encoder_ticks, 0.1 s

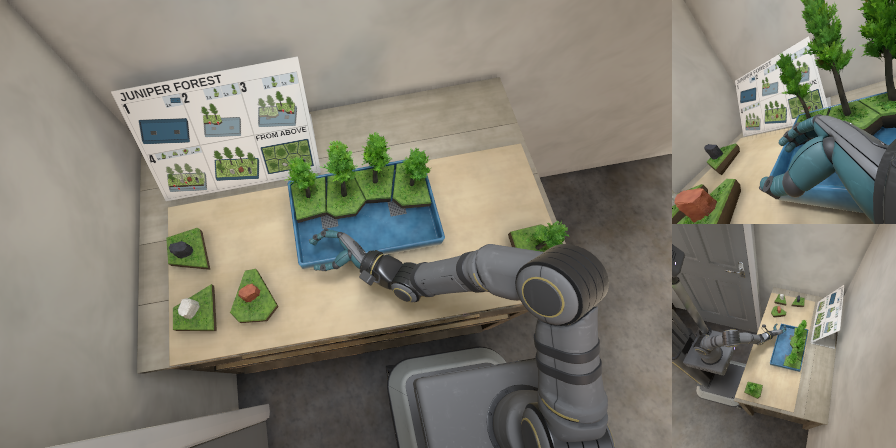R joints 3 45 34 120 -26 -46 66, 461 346 103, 1 95 -32, 100 -1 0, 47, tips 12 9 104, 18 69 105, 3 69 105. Torso joints 499. Base. Camera 181 282 961, 37 1 -93, -15 -99 -7
2086,2555,2440,3411,1749,1526,2801,47,12,9,104,18,69,105,3,69,105,499,0,0,2048

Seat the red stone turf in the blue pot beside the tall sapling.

2105,2603,2484,3297,1485,1662,2932,47,13,9,104,18,70,105,3,69,105,499,0,0,2048
